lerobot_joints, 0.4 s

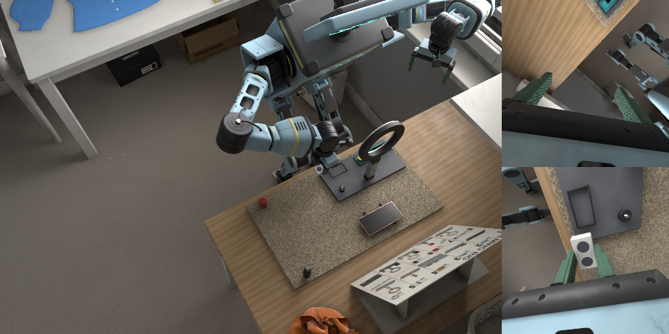R joints 142 50 -120 131 -88 70 -11, 390 -207 847, 0 2 -100, 100 -2 0, 31. L joints 142 59 -78 132 -61 104 -162, 342 239 1041, 0 0 -100, -86 -50 0, 110. Torso joints 354. Base. Camera 1033 -763 2267, -47 20 -86, 48 88 -5
{"right_j1.pos": 141.7, "right_j2.pos": 49.6, "right_j3.pos": -120.1, "right_j4.pos": 130.9, "right_j5.pos": -88.4, "right_j6.pos": 69.5, "right_j7.pos": -11.4, "right_grip.pos": 28, "left_j1.pos": 141.6, "left_j2.pos": 58.9, "left_j3.pos": -77.9, "left_j4.pos": 132.2, "left_j5.pos": -61.4, "left_j6.pos": 104.0, "left_j7.pos": -161.7, "left_grip.pos": 100, "t1.pos": 353.6, "forward.pos": 0.0, "left.pos": 0.0, "turn_left.pos": 0.0}

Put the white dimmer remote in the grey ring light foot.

{"right_j1.pos": 137.8, "right_j2.pos": 36.0, "right_j3.pos": -119.1, "right_j4.pos": 125.9, "right_j5.pos": -90.0, "right_j6.pos": 66.9, "right_j7.pos": -2.6, "right_grip.pos": 0, "left_j1.pos": 142.2, "left_j2.pos": 58.6, "left_j3.pos": -77.6, "left_j4.pos": 132.0, "left_j5.pos": -60.9, "left_j6.pos": 104.3, "left_j7.pos": -161.5, "left_grip.pos": 100, "t1.pos": 349.9, "forward.pos": 0.0, "left.pos": 0.0, "turn_left.pos": 0.0}
